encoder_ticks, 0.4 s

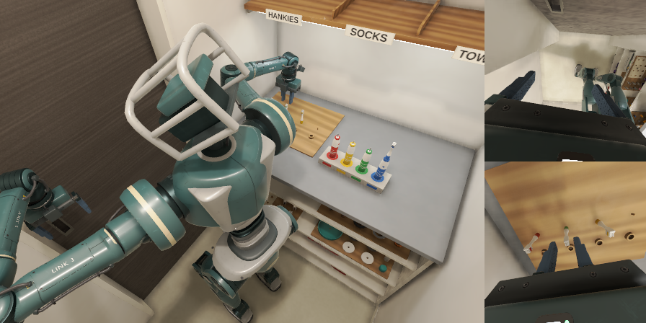R joints 90 14 98 89 -90 -82 -22, 299 -618 116, 1 0 -100, -99 -14 -1, 32. L joints 24 103 -13 123 -74 93 -151, 311 402 251, 0 0 -100, 0 -100 0, 110. Torso joints 395. Base. Camera -375 241 943, 51 -40 -76, -69 -72 -9
3073,2212,3167,3060,1028,1117,1803,32,2324,3220,1897,3449,1209,3105,335,110,395,0,0,2048

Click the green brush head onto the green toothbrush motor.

3020,2217,3221,3046,1077,1159,1801,32,2324,3220,1896,3449,1209,3105,335,110,395,0,0,2048
